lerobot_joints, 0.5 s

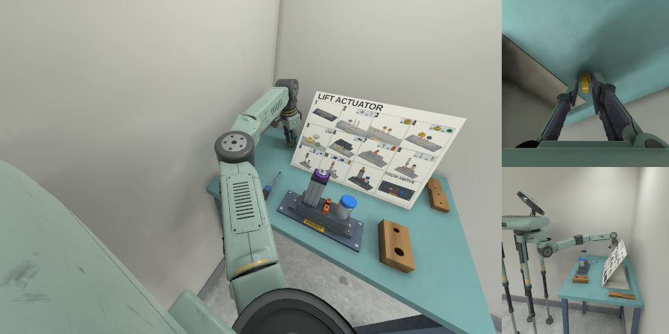R joints -50 98 85 51 77 86 -143, 890 238 41, 22 -17 -96, 62 79 0, 24. Torso joints 599. Base. Camera 226 45 484, 62 40 -68, 54 -84 0
{"j1.pos": -50.3, "j2.pos": 98.2, "j3.pos": 85.5, "j4.pos": 50.6, "j5.pos": 76.7, "j6.pos": 85.9, "j7.pos": -143.4, "grip.pos": 20, "t1.pos": 598.9, "forward.pos": 0.0, "left.pos": 0.0, "turn_left.pos": 0.0}

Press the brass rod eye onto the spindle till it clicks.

{"j1.pos": -50.4, "j2.pos": 97.9, "j3.pos": 85.6, "j4.pos": 50.9, "j5.pos": 76.8, "j6.pos": 85.6, "j7.pos": -143.4, "grip.pos": 0, "t1.pos": 598.9, "forward.pos": -0.2, "left.pos": -0.2, "turn_left.pos": 0.0}
